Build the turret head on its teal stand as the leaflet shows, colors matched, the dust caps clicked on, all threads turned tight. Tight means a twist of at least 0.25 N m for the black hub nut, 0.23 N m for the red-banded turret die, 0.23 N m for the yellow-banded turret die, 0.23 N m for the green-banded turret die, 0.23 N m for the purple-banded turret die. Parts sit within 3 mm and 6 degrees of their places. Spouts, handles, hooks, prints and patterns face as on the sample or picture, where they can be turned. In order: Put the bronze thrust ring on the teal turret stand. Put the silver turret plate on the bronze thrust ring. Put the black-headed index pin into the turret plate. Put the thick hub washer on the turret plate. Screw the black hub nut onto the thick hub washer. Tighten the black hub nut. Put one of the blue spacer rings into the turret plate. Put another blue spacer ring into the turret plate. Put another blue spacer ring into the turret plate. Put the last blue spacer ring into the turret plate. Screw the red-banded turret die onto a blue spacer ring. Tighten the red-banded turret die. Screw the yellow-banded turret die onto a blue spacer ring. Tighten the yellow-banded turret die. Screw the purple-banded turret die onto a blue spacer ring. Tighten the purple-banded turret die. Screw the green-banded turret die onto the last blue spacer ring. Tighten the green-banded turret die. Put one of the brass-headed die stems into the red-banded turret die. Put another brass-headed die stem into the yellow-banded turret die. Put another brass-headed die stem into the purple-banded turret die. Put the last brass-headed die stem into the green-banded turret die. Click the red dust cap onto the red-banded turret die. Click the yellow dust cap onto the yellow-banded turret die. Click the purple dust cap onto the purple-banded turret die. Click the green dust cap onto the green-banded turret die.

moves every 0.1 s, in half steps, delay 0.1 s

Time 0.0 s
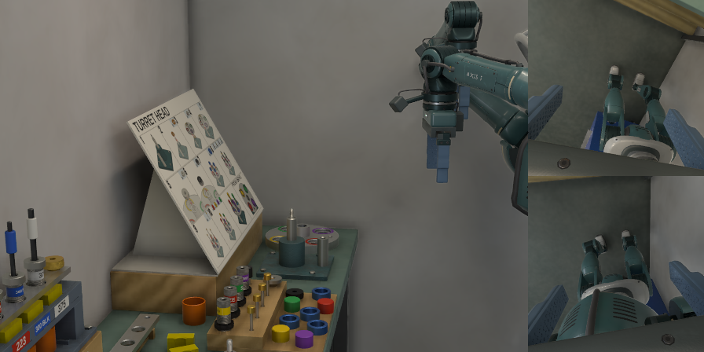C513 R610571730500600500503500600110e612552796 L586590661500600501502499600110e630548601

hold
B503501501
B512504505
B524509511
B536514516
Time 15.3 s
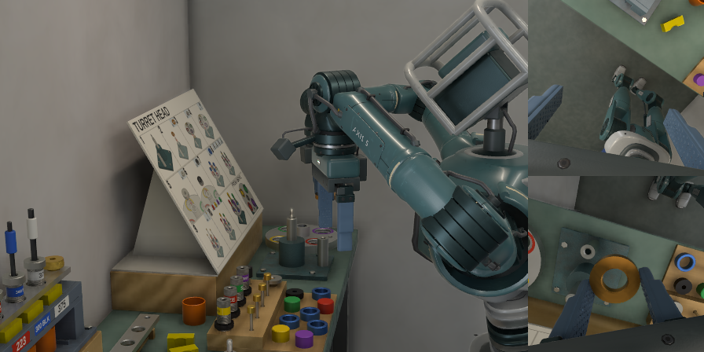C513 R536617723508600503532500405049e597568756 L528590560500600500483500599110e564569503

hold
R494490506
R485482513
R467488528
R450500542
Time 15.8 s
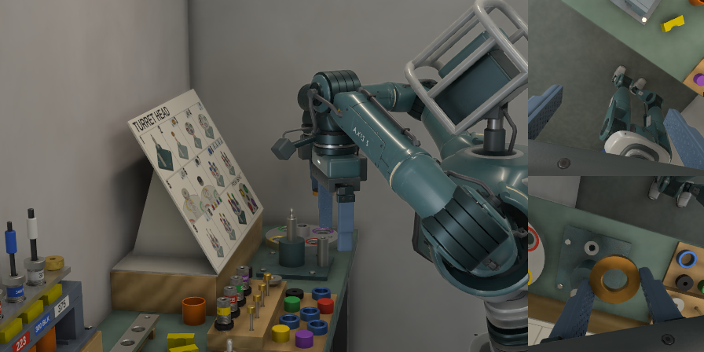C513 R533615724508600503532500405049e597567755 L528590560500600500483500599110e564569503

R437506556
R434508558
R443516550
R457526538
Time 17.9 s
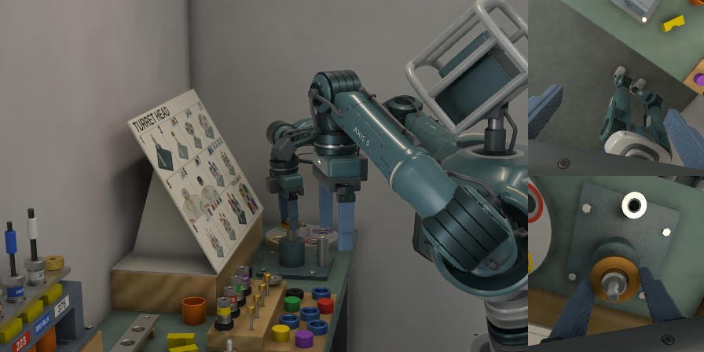C513 R516640739508600503531500405049e584576755 L529590560500600500483500599110e564569503

R497532499
R497522499
R499512498
hold
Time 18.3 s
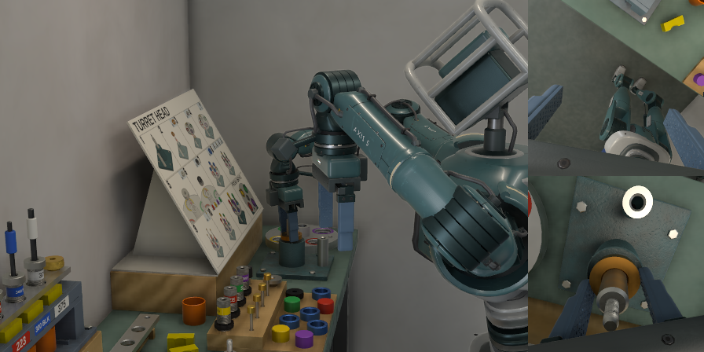C513 R516646739509600503531500405049e583579755 L529590560500600500483500599110e564569503

hold
hold
R497498499500500500510
R497498499500500500509
hold
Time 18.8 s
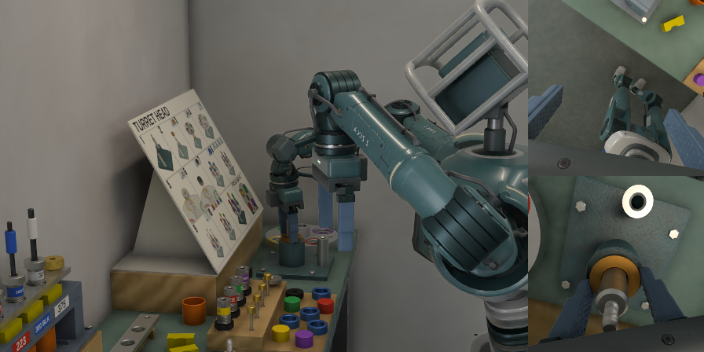C513 R516646739508600503531500405056e583579755 L528590560500600500483500599110e564569503

hold
R502490499
R502474499
R500450500
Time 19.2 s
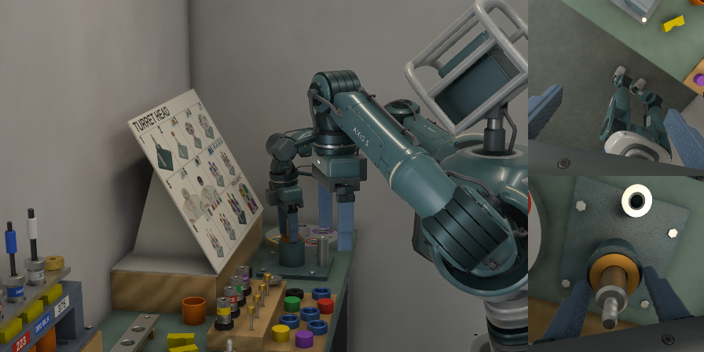C513 R516645739508600503531500405058e583579755 L528590560500600500483500599110e564569503

R498426501
R500412509
R504410523
R509436548499500503490
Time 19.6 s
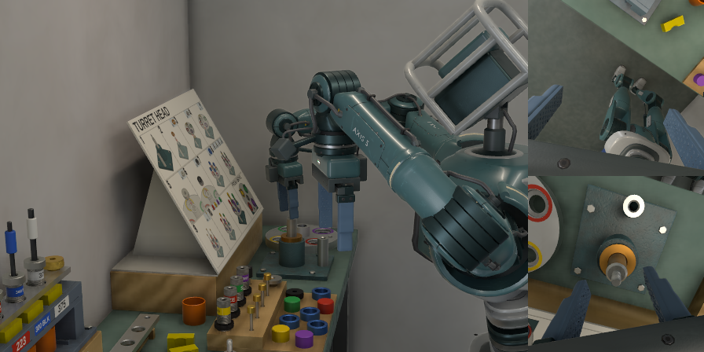C513 R516629740508600503531500405058e584575755 L528590560500600500483500599110e564569503

R514480577
R518514598497500504500
R519532599498500505500
R518538598
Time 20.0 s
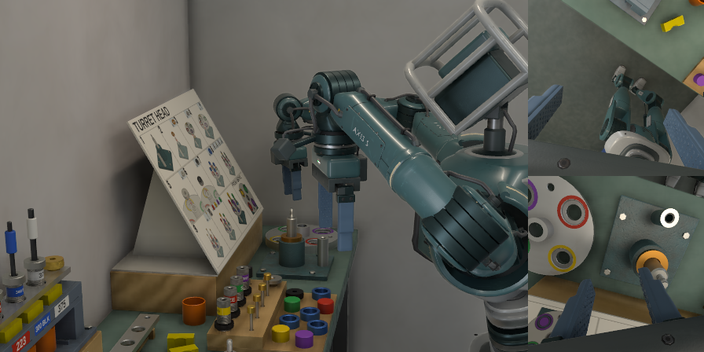C513 R519626756505600501531499405048e590576757 L528590560500600500483500599110e564569503

R517540596500500504500e517518509
R515540597e516514505
R518540598500500504500e507516505
R516542585500498504500
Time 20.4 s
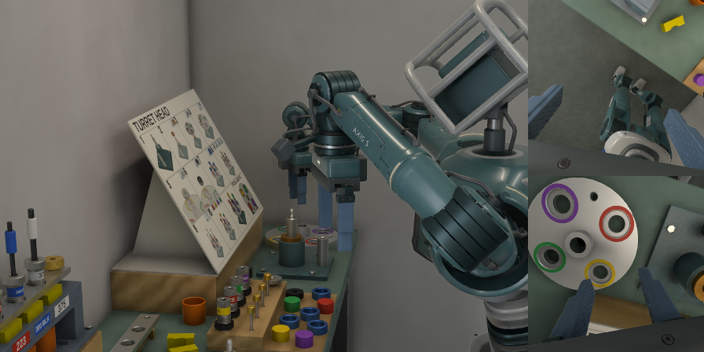C513 R523634777502600500531500405048e594581759 L528590560500600500483500599110e564570503

R513548568
R507550544501500502500
R503546521
R499532507
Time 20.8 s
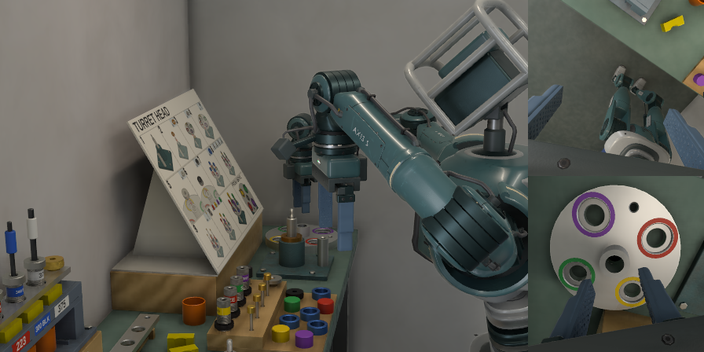C513 R525644789501600500532500405048e594585760 L528590560500600500483500599110e564570503

hold
hold
hold
hold
